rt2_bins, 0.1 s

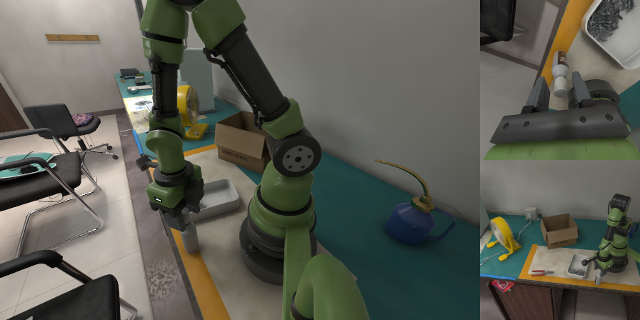R 198 52 119, 0 0 -100, -17 -99 0, 41. Camera 21 293 428, 19 -82 -53, -97 -23 0

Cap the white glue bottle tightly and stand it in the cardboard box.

0 128 128 128 128 128 128 144
